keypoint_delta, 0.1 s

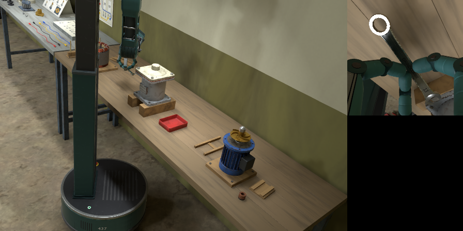R -179 862 1942, 2 100 -3, 88 -3 -47, 8, tips 0 -8 136, 18 10 137, -7 4 136. Base. Camera 986, 7 51 86, 99 -13 0

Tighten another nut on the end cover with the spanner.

R498460473506500492494500502t500502498i495497497m504498497 B500500500
